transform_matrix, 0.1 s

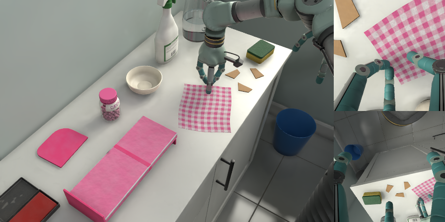R 445 84 975, 0 0 -100, 0 100 0, 142, tips 0 -82 147, 71 41 147, -71 41 147. L 574 362 829, -5 1 -100, -95 32 5, 24, tips 0 45 146, 7 -3 146, -7 -4 146. Camera -219 665 1593, 66 -13 -74, -19 -98 0
right matrix: -1.000 0.001 -0.002 0.445 0.001 1.000 -0.002 0.084 0.002 -0.002 -1.000 0.975; gripper: 0.142; thumb: 0.000 -0.082 0.147; index: 0.071 0.041 0.147; middle: -0.071 0.041 0.147
left matrix: -0.316 -0.947 -0.051 0.574 -0.949 0.315 0.014 0.362 0.003 0.053 -0.999 0.829; gripper: 0.024; thumb: 0.000 0.045 0.146; index: 0.007 -0.003 0.146; middle: -0.007 -0.004 0.146

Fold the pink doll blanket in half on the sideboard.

right matrix: -1.000 0.001 -0.001 0.445 0.001 1.000 0.000 0.084 0.001 0.000 -1.000 0.975
left matrix: -0.315 -0.948 -0.050 0.574 -0.949 0.314 0.015 0.362 0.001 0.052 -0.999 0.825; gripper: 0.022; index: 0.006 -0.003 0.146; middle: -0.005 -0.003 0.145
